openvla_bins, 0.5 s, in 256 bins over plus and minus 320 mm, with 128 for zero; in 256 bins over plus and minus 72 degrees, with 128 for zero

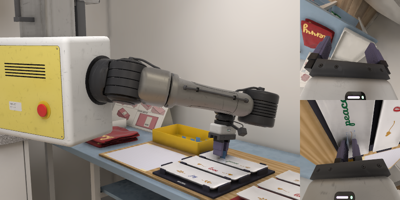R 258 191 1399, -11 99 6, -76 -4 -65, 15. L -441 -38 1665, 1 99 17, -85 -8 53, 94. Base. Camera 475, -1 -99 -17

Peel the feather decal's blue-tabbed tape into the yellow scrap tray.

128 128 128 128 128 128 0 128 128 128 128 128 128 255 128 128 128
